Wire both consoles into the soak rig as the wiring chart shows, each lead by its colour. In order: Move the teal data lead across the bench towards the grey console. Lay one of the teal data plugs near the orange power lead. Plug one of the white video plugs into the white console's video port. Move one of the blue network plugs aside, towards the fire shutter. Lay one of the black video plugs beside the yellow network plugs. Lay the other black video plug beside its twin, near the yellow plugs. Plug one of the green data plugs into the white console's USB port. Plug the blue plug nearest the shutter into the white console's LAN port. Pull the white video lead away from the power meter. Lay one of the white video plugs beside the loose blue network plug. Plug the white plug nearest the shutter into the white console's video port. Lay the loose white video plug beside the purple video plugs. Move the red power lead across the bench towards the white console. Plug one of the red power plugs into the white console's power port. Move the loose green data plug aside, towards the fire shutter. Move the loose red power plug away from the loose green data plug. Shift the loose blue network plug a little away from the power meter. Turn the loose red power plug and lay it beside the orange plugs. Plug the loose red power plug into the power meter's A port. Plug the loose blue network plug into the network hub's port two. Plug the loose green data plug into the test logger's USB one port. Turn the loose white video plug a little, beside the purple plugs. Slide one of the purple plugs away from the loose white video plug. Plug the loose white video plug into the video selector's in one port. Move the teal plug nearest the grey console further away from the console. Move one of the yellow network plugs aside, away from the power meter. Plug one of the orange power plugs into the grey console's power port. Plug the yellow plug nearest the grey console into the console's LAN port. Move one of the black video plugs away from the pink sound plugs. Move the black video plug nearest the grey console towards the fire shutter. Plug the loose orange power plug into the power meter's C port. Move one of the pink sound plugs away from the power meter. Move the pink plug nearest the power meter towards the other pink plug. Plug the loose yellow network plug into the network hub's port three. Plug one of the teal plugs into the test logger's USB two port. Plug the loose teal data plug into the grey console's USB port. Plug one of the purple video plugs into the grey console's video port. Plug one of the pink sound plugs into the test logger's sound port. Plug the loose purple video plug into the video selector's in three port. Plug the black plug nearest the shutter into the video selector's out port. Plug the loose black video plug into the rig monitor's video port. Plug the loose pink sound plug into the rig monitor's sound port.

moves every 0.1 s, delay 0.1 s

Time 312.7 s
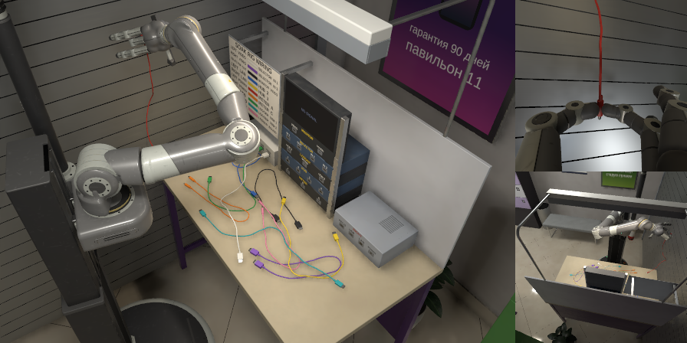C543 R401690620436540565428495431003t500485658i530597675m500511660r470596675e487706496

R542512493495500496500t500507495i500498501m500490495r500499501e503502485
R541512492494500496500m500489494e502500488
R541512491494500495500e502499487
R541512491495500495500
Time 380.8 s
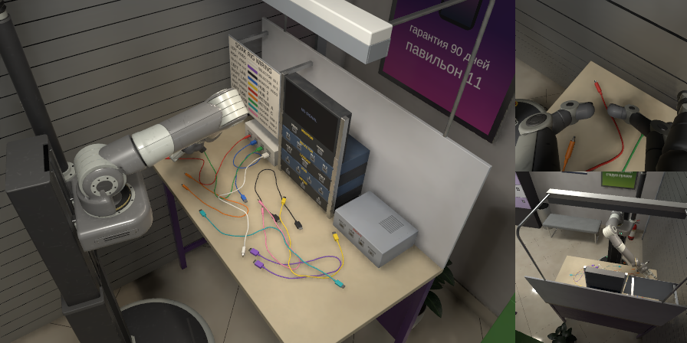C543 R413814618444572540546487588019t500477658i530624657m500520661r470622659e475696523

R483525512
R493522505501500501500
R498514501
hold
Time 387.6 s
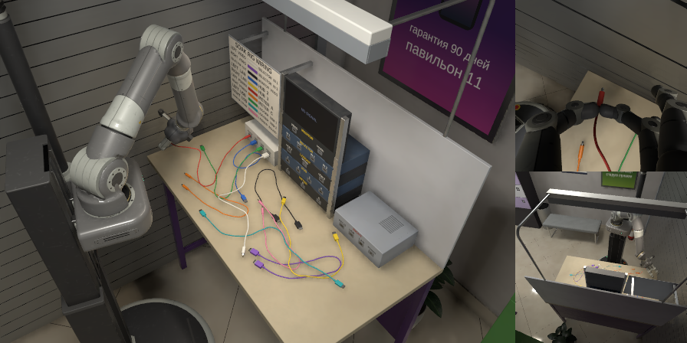C543 R408801617460581542558487580000t500485659i530594676m500507659r470603673e431658546

R509495479492513491500
R510499478491514492500t500510494m500488494
R512502477491515492500
R513504476492515493500
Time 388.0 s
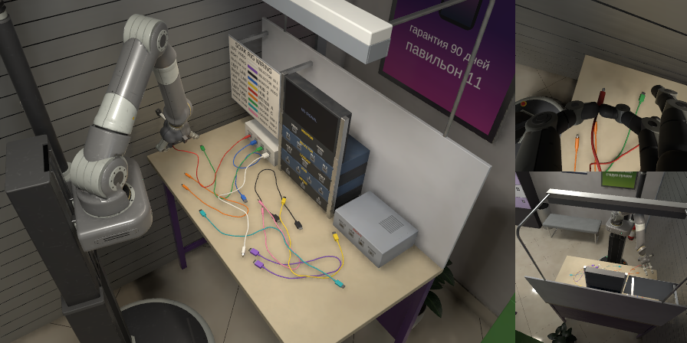C543 R413800608478590539572488568000t500484659i530594676m500506659r470603673e423648542

R514505475492515494500
R515506476492515495500m500489494
R515506479492515496500t500509495
R514505483494513497500e513500495
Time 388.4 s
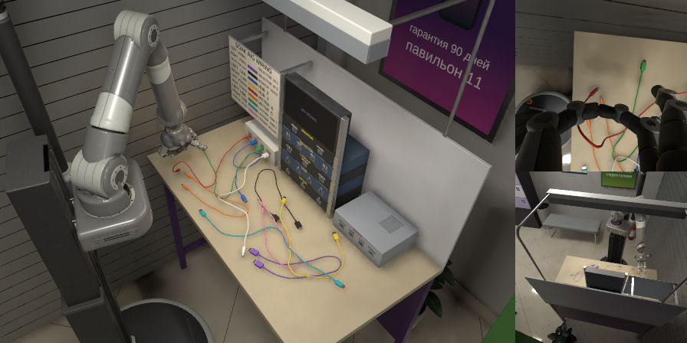C543 R420802597494595531586489550000t500486658i530594676m500504658r470603673e417644541

R509502491497507498500e511500496
Re504501499
hold
Rt500507496i500498501m500492496r500503498
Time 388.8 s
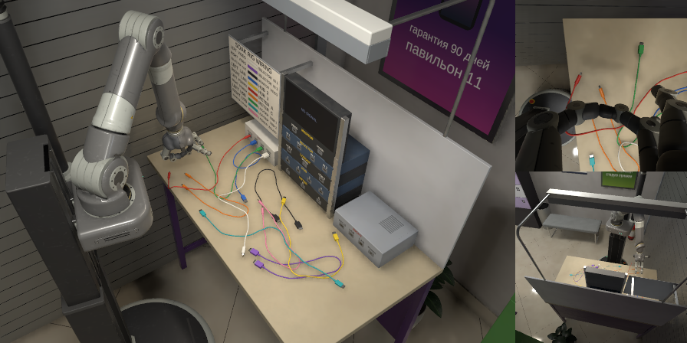C543 R423803594499596528590489543000t500487658i530594676m500504658r470603673e421644539

Rt500503498i500491503m500498499r500499500
Rt500500499i500499500m500501501r500504497
Ri500509496m500501500r500510494
Ri500515493r500514491
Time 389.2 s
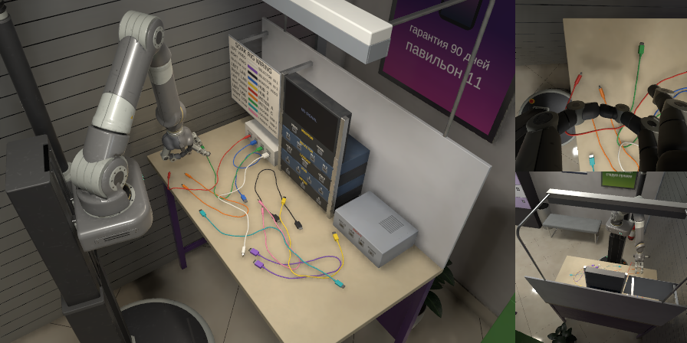C543 R423803594499596527590489543000t500486658i530590678m500506659r470600675e421644539

R500500499i500514493r500513491
R500501497499501500500i500510495r500509493
R500502496499501499500i500507497r500507495
R501503495498502499500i500504498r500507495
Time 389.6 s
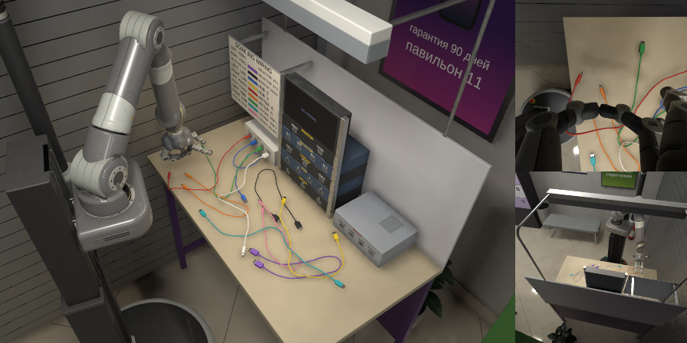C543 R423803593499596527590489542000t500486658i530607670m500506658r470609669e421644539

R500503494498502499500m500499500
R503504492498502498500i500502498e497501502
R501504491497503497500i500501499e497501502
R502504490497504497500t500502499e498501503
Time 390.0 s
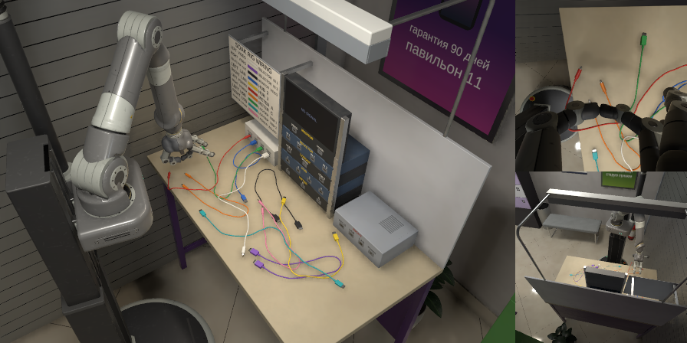C543 R423805590503597524591488540000t500486658i530610668m500506659r470616665e419645540

R503505489497504497500e496501504
R504505490497504497500e495502504
R504505490498504496500e495503504
R504505490498504495500m500498500
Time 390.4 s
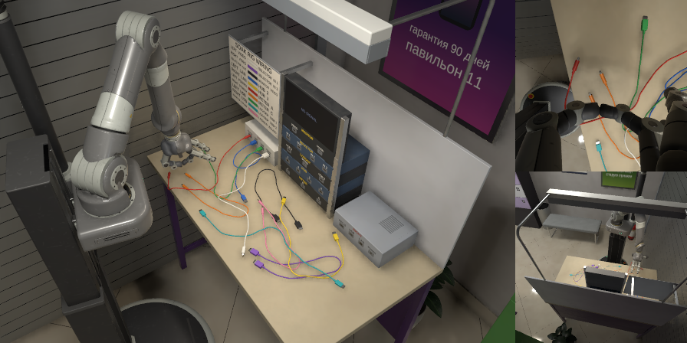C543 R425807586508598519593485535000t500486658i530611668m500506659r470616664e418645542

R505504491498505494500
R506503492499505494500e494502504
R506503493501505494500e494502504
R506502494502505494500e492502505
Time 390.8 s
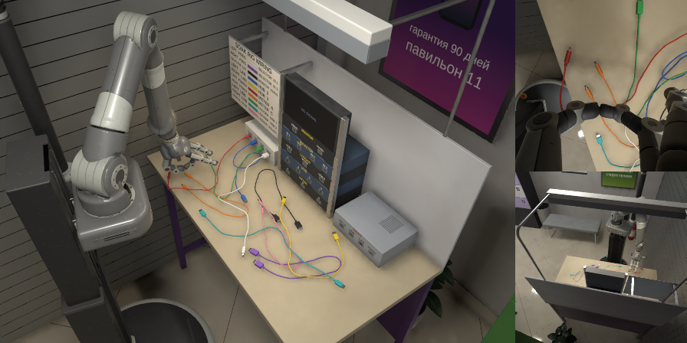C543 R428809582518597516593478528000t500486658i530611668m500506659r470616664e416646543

R506501497502505494500e492502505
R505501498503505494500e492503505
R504501500504505495500e491503505
R503499502506504495500e492503505
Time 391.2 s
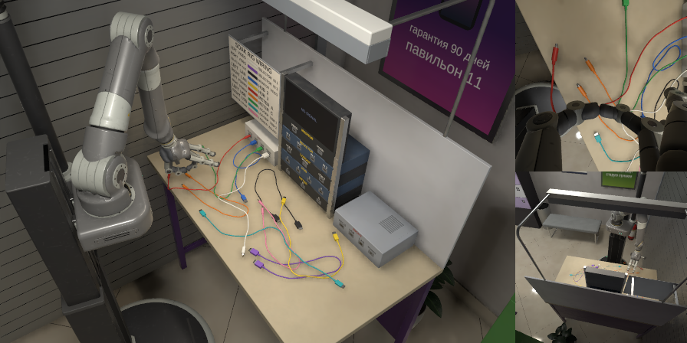C543 R430809581527594519593469520000t500486658i530611668m500506659r470616664e413647545

R502498504507504496500e492503505
R500498506507504497500e492503504
R498498508508503498500m500499500e492503504
R496498509509502498500e491503505
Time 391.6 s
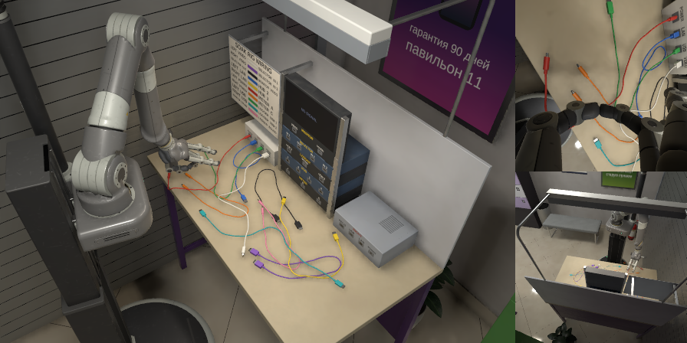C543 R431808583534590526592463510000t500486658i530611668m500506659r470616664e409648547

R494498509510502499500e492503505
R492498509510502501500e492503504
R490497510509502502500e493503503
R488497510509501503500e493503503
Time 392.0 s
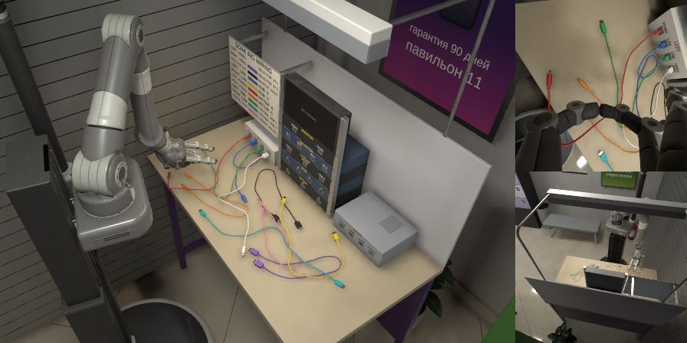C543 R428807588535586538592462502000t500486658i530611668m500506659r470616664e405650549

R487498509509501504500e493503504
R486498509509501505500e494503503
R486497509509500505500e494503503
R485497507508500505500e494502503
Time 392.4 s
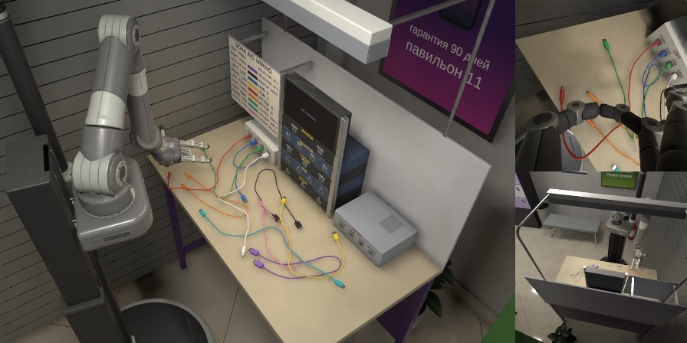C543 R422806592530582549595468496000t500486658i530611668m500506659r470616664e402651551

R484498506507500506500e495502502
R485499506506500506500e496502502
R486499505505499506500e496502502
R486498503504499506500e496501501
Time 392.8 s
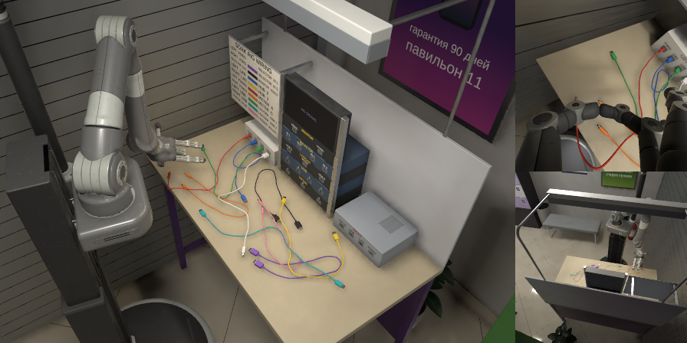C543 R415805596523579557597477493000t500486658i530611668m500506659r470616664e399652552

R488498502504500505500e497501501
R490499502504500504500e498502502
R492499502503499504500e498502502
R493499502
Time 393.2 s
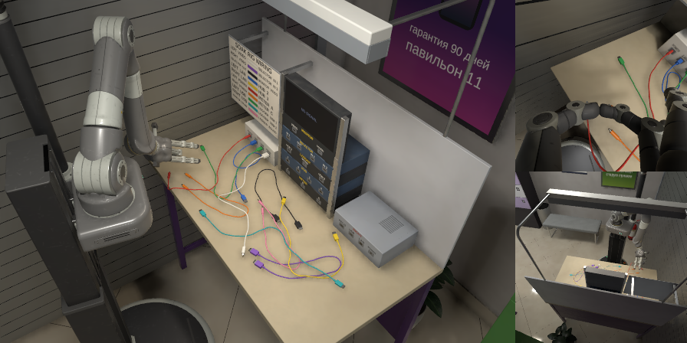C543 R410805597517577561598485492000t500486658i530611668m500506659r470616664e397652552

R495499501501500502500
hold
hold
R500501499
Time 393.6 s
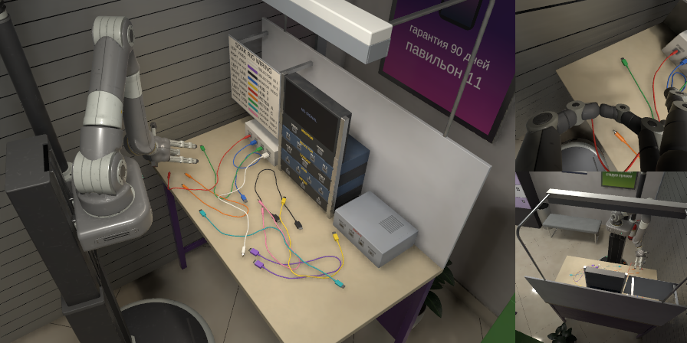C543 R408804597515577562599487492000t500486658i530611668m500506659r470616664e397652552

R499506497t500501499i500502499m500501500r500501499
R498512495t500497500i500507495m500506501r500505496
R498519494t500494500i500512491m500511501r500508493
R497524493t500493500i500512491m500511501r500509492
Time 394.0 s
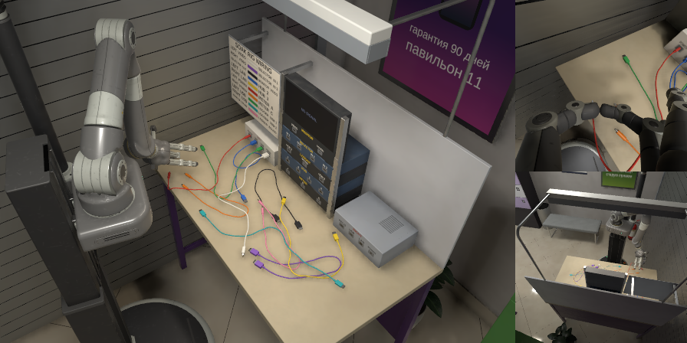C543 R407808596515577562599487492001t500485658i530615665m500509659r470618663e397655554

R497526494t500495500r500505496e499529517
R498526495t500498500r500505496e499529516
R499523496500499500500r500503497e501526513
R499519498m500499500e501522510
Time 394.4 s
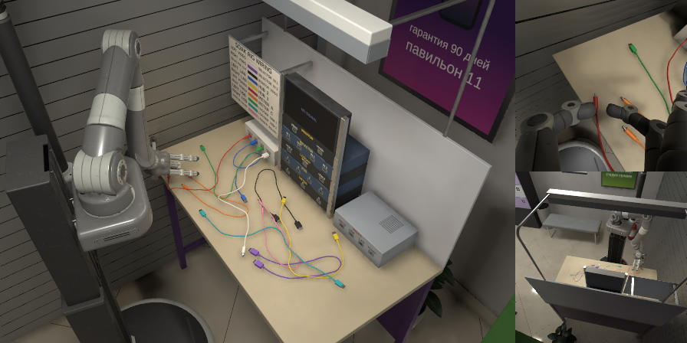C543 R406820593515577562599487492016t500479658i530624658m500518660r470624658e398667562

R500514499m500499500r500502498
R500509499
R500505499
R500502500
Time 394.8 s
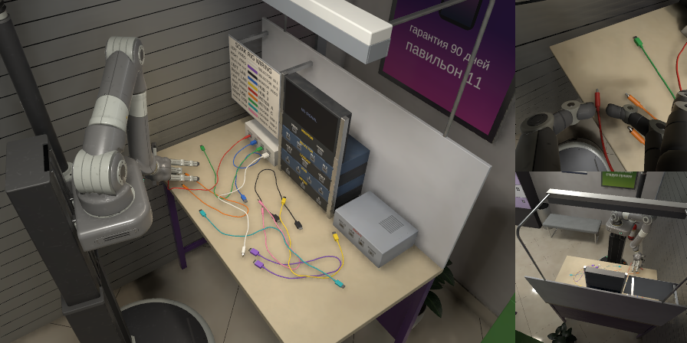C543 R406825593514577562599487493015t500479658i530624658m500518660r470623659e398674565

hold
hold
hold
R500506504500502500500
R499512508501503500500
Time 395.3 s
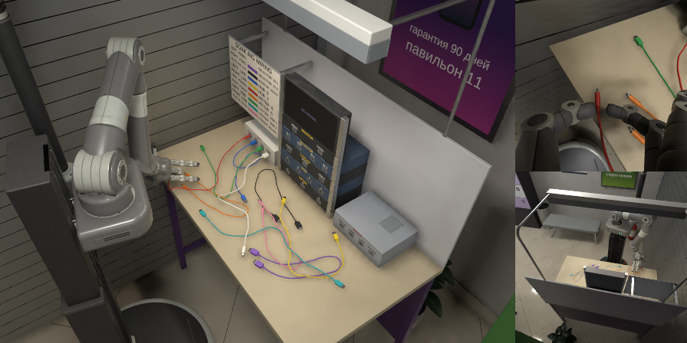C543 R406826593515577562599487493015t500479658i530624658m500518660r470623659e398675565

R499513505
R500511500
R500508498
R500506499
